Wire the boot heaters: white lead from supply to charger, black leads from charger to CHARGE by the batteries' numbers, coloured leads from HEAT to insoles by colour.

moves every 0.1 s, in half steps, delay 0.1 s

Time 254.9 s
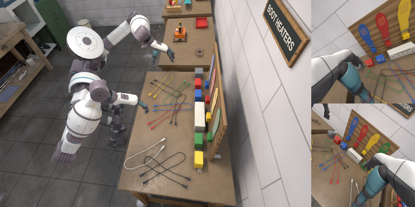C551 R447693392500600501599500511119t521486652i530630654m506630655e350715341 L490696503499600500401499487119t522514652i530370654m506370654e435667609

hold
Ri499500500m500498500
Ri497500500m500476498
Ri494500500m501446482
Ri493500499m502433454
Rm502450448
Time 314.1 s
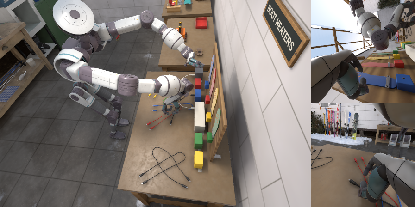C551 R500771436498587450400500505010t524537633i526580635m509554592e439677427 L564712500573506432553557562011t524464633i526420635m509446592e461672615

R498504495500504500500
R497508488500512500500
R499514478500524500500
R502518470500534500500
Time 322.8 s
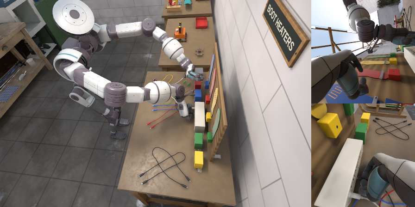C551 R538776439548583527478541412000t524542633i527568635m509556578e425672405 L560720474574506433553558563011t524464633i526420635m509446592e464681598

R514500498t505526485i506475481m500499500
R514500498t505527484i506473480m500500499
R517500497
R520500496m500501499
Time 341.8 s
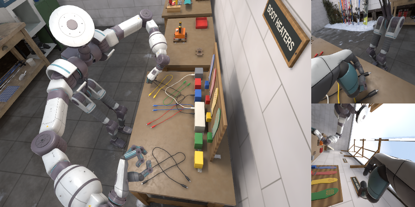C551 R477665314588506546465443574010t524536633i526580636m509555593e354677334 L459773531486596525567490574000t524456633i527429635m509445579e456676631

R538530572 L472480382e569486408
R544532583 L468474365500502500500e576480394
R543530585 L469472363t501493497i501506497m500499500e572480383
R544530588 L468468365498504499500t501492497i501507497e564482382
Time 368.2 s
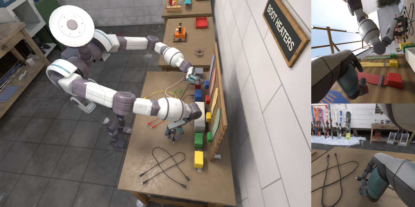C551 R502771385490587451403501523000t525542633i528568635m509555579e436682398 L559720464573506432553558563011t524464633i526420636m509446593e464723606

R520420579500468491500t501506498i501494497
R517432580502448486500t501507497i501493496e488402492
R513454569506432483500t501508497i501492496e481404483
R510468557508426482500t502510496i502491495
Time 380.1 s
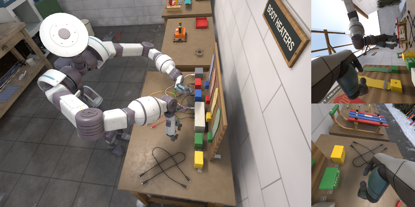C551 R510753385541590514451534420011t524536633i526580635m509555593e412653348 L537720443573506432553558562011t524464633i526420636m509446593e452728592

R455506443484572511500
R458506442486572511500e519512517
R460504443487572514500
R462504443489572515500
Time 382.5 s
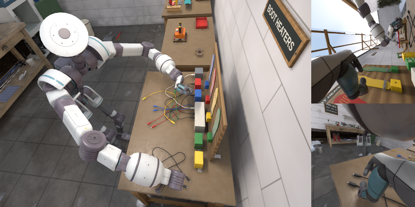C551 R462771323461592491451488586010t524536633i526580635m509555593e403686337 L537720443573506432553558562011t524464633i526420636m509446593e452728592

R480518487498504499500
R477526483499506497500
R478532481
R481538483
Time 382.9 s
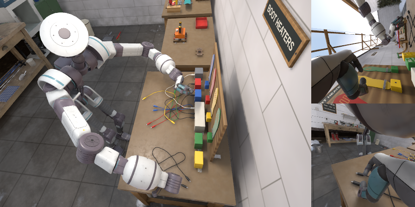C551 R458775320461592491453489588010t524536633i526580635m509555593e400687334 L537720443573506432553558562011t524464633i526420636m509446593e452728592

R488538488500502500500
R494534495e506514505
R498524499
R500516500
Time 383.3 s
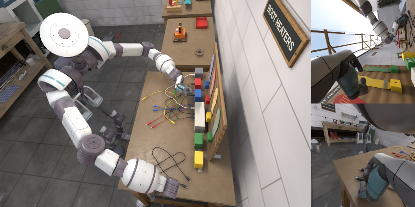C551 R456782318461592492454488588010t524536633i526580635m509555593e400691334 L537720443573506432553558562011t524464633i526420636m509446593e452728592

hold
R500506500
hold
Rt499499501
Rt499500501i500498500
Rt499503501i500495500
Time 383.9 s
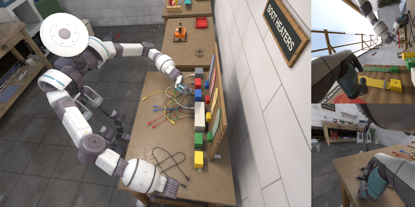C551 R456783318462592491454489588009t525537632i526580635m509555593e400692335 L537720443573506432553558562011t524464633i526420636m509446593e452728592

hold
Rt499503501i500495500
Rt499503501i500495500
Ri500495500
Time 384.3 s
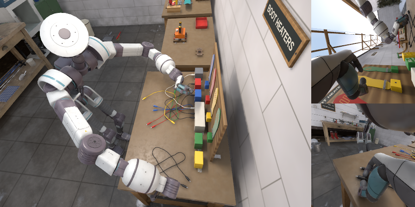C551 R456783318462592491454489588005t525539633i527574636m509555593e400692335 L537720443573506432553558562011t524464633i526420636m509446593e452728592

Rt499503500i500498500
Rt499504500i500501500
Rt499504500
Rt500504500
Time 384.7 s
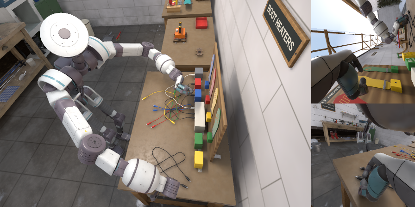C551 R456783318462592491454489588001t525542633i527572636m509555593e400692335 L537720443573506432553558562011t524464633i526420636m509446593e452728592

Rt500504500
Rt499504500
Rt499499500i500499499
Rt500501499i501496498m500500499
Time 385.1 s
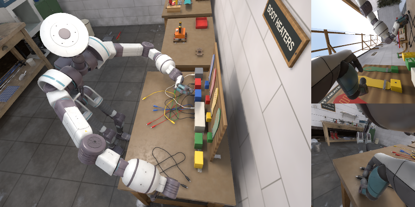C551 R456783318462592491454489588000t525545633i527573636m509555593e400692335 L537720443573506432553558562011t524464633i526420636m509446593e452728592

Rm500500497
R499494502m500500496
R499482502
R500466500t500503499m500500498
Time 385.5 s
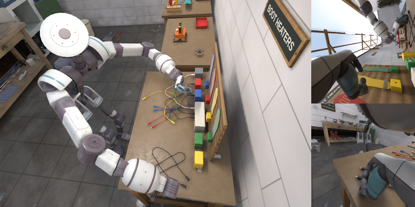C551 R456783318461592492454489588000t525544633i527571635m509555589e400692335 L537720443573506432553558562011t524464633i526420636m509446593e452728592

R500456500i500497499m500500497
R500456500t500504499i500496499m500500496
R500464500t500505498m500500496
R500478500i501495498m500500496
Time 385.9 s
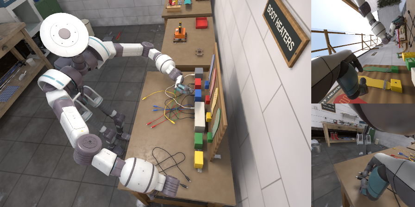C551 R456774318462592491454489588000t525545633i527571635m509555586e398686332 L537720443573506432553558562011t524464633i526420636m509446593e452728592

Rm500500496
Rt501505498i501494497m500500496
Rm500500497
Rm500501497
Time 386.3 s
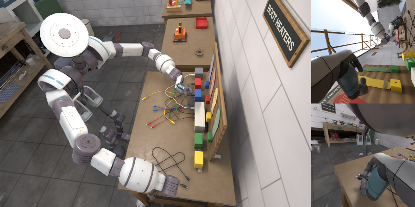C551 R456772318461592492454489588000t525545633i527571635m509555581e397685332 L537720443573506432553558562011t524464633i526420636m509446593e452728592

hold
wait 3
R499474502 L504500502
R503442503 L509500504
R511400509t500506497 L514498508
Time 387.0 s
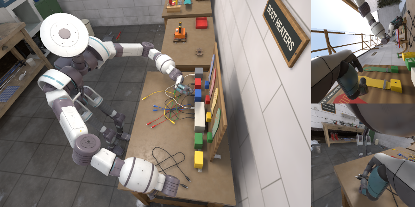C551 R455771318461592492454489588000t525545633i527571635m509556578e397684331 L537720443573506432553558562011t524464633i526420636m509446593e452728592

R517376521498498499500t500506498 L518500513
R528364535497488497500e499418502 L522500514
R538370548494476493500t501507497i501494497e508416512 L524500515
R546386558489464486500t501508496i501492496e509410519 L524500515
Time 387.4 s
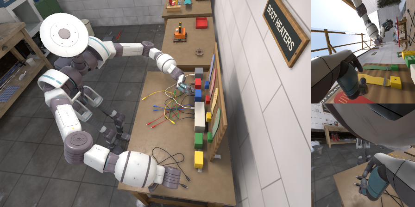C551 R459748322463592489451491586000t525545633i527571635m509556578e394671329 L541720445573506432553558562011t524464633i526420636m509446593e453726592

R549402566485452480500t501509495i502491495 L525502513
R550416570482444477500t501506497i501494497 L525500513
R550428570482438477500t501507497 L523498512
R551442573481434478500t501508496i501492496 L523500512
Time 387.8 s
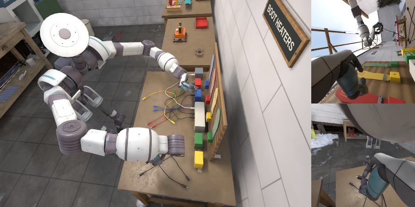C551 R469727334482594470426507567000t525545633i527571636m509556578e396653334 L546720448573506432553558562011t524464633i526420636m509446593e454724592

R550454575482432481500t501509496i502491496 L523502512502500501500
R550462575486432483500t501510495i502490495e512444532 L523500512
R549468577487430485500t501512494i502489494e513454530 L525500513
R546476578489428486500e510460526 L523500512
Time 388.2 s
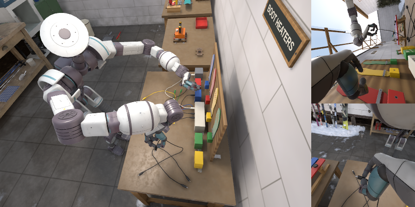C551 R481717349513589457406525523000t525545633i527571636m509556578e398641340 L550720451573506432553558562011t524464633i526420636m509446593e455722592

R544486579490428489500 L523502512
R545490577492428488500 L522498510
R543498580494428489500 L520500509
R538510582498428490500 L513500506
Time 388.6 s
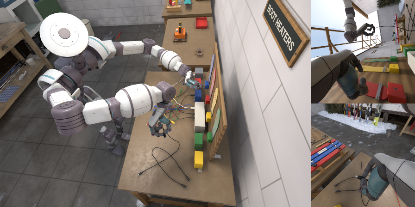C551 R491712365542584465410533472000t525545633i527571636m509556578e400634344 L555720453573506432553558562011t524464633i526420636m509446593e457720591

R534520585499428493500e497494501 L506500505
R529534587502428495500e502502501 L504500502
R528546589505428498500
R526560588509432504500
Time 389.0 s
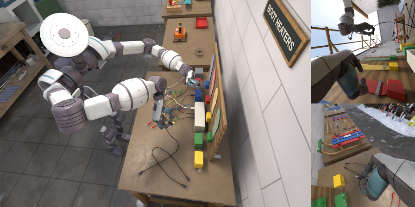C551 R499716384559580489437537431000t525545633i527571636m509556578e401633346 L557720454573506432553558562011t524464633i526420636m509446593e457720590

R529574587510436511500
R534588585515446515500e538552513
R539600583516458518500e552562525 L502500501
R544612572513474515500e562566538
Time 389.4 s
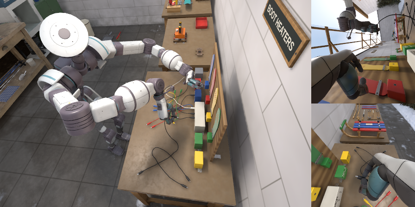C551 R505730404551584520471538413000t525545633i527571636m509556578e406641347 L557720454573506432553558563011t524464633i526420636m509446593e457720590

R551620562508488508500
R558628548
R561628534502500501500
R564618518
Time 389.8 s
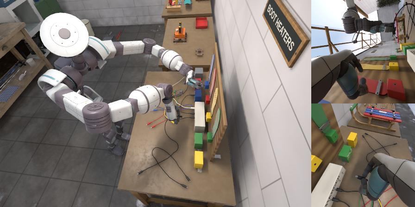C551 R515753418541586530479541411000t525545633i527571636m509556578e420655357 L557720454573506432553558563011t524464633i526420636m509446593e457720590

R561604505501502498500
R547576497e527554534
R529548493e516530523
R513520495
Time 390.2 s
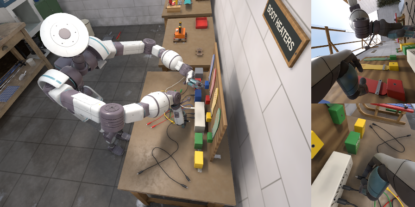C551 R527774421541586531479542411000t525545633i527571636m509556578e429671366 L557720454573506432553558563011t524464633i526420636m509446593e457720590

R503508497
Rt502509496i502492496
Rt501505497i501495497
hold
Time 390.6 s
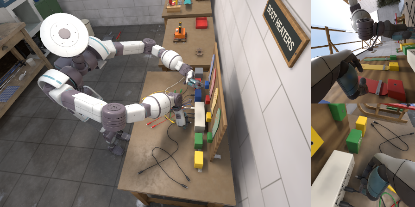C551 R529776420542586531479542412000t525545633i527571636m509556578e430672368 L557720454573506432553558562011t524464633i526420636m509446593e457720590

hold
R507498503499498502500
R515496505501496503500
R520496504
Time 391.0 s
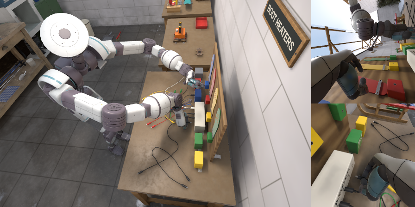C551 R529776420541586530479542412000t525545633i527571635m509556578e430672368 L557720454573506432553558563011t524464633i526420636m509446593e457720590

R519498502
R515500500
R514500498
R512500497
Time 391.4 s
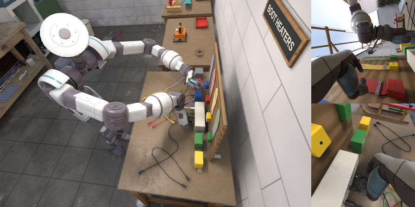C551 R533776421540586532480542411000t525545633i527571635m509556578e431673370 L557720454573506432553558563011t524464633i526420636m509446593e457720590

R512500499
R507500499
Rt501506497i501494497
R503500499t501508497i501493497
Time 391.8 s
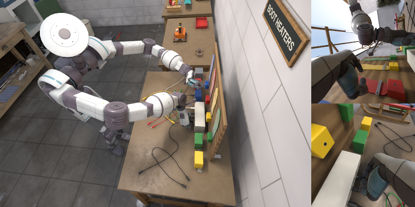C551 R535776421540586532480542412000t525545633i527571635m509556578e432674371 L557720454573506432553558563011t524464633i526420636m509446593e457720590

Rt502509496i502492496
Rt502512494i502489494m500500501
R507500499t504520489i504481488m500500502
R512500499t505526484i506475483m500500501
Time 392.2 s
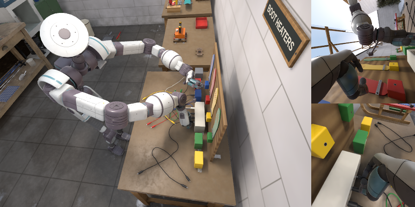C551 R535776421540586532480542412000t524545633i527571636m509556579e432674371 L557720454573506432553558562011t524464633i526420636m509446593e457720590

R514502498t505527484i506475483
R515502496m500500499
R518500495i506474482
R518500495
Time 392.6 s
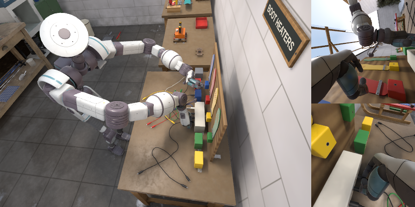C551 R536776421540586532480542412000t524546633i527571636m509556580e432675373 L557720454573506432553558562011t524464633i526420636m509446593e457720590

hold
hold
hold
R505500498
R499500497
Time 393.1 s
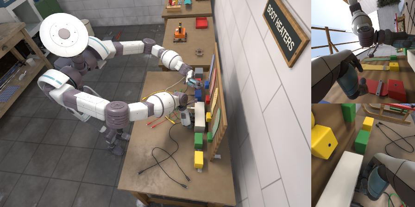C551 R537776420540586532480542412000t523546633i527571636m509556579e432675373 L557719454573506432553558562011t524464633i526420636m509446593e457720590

R498500499
hold
hold
R503500499t505521488i505480487
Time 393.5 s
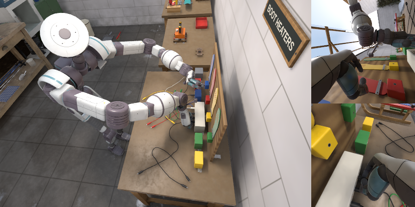C551 R537776420541586532480542411000t523546633i527571636m509556579e432675372 L557720454573506432553558562011t524464633i526420636m509446593e457720590

R505500498t501507496i501492496
R504494495t500499500i500500501
R501486492i500501500
R499476488t500499500
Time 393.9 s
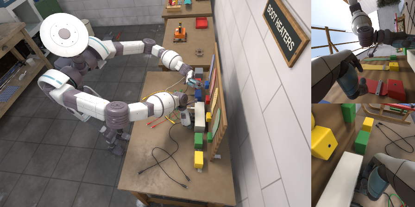C551 R537775420540586532480542411000t523545633i527572637m509556579e432675372 L557720454573506432553558562011t524464633i526420636m509446593e457720590

R495466487t500499500i500501499
R488460488t501497500i500504500m500499504
R482454492t501493500i499506499m500500507
R470446500t501493500i499507499m500500507
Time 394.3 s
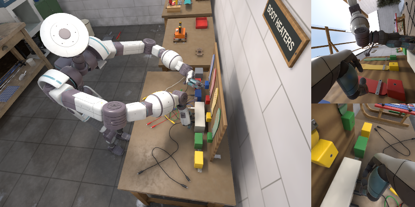C551 R536768417541586531480542411001t524543633i527574636m509555581e430671369 L557720454573506432553558562011t524464633i526420636m509446593e457720590

R462442507m500500508e478450475
R465452509t500497500m500499506
R474470508m500499506
R487490505
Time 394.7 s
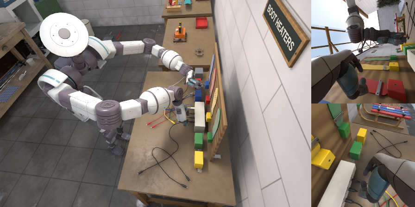C551 R529758419541586531480542411010t524537633i526580635m509554590e427662365 L557720454573506432553558562011t524464633i526420636m509446593e457720590

R497496501
hold
hold
hold
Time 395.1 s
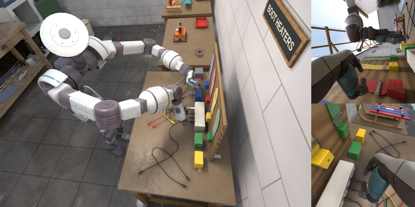C551 R528757419540586531480542412010t524536633i526580635m509554593e426661364 L557720454573506432553558563011t524464633i526420636m509446593e457720590

R498502495500504500500
R494504480501512503500
R487508459505524504500e489500484
R478510436508538506500e486496478
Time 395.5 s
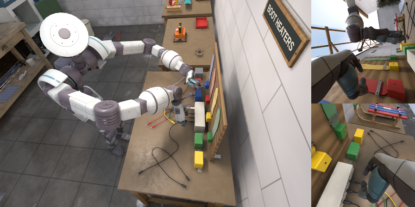C551 R527757416541586530475542413010t524536633i526580635m509554593e426661363 L557720454573506432553558562011t524464633i526420636m509446593e457720590

R469512416509552509500e477500468
R460512399510562511500e473504462
R447516389510572513500e469504458
R433518380509582515500e462502452
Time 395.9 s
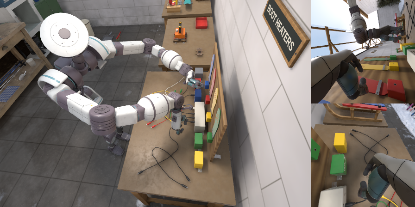C551 R520760398546587519442546433010t524536633i526580635m509554593e421661357 L557720454573506432553558562011t524464633i526420636m509446593e457720590

R421518377510588517500e461508450
R412512378509594519500e456506447
R403510383507596523500e451506448
R397506393504596526500e452508450
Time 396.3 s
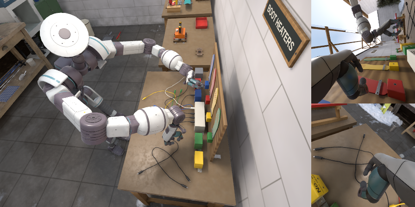C551 R504763372541591497410540485010t524536633i526580635m509554593e413662347 L557720454573506432553558562011t524464633i526420636m509446593e457720590

R395500403502594529500e451512452
R397496417503590532500e451514454
R403490428503584532500e451510458
R411490440501576531500e451508463
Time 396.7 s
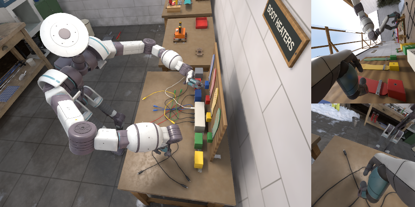C551 R482764353515597482414521546010t524536633i526580635m509554593e402663336 L557720454573506432553558563011t524464633i526420636m509446593e457720590

R421486452502566529500e457506468
R431488463503556528500
R445486471503546523500
R461486478501534518500
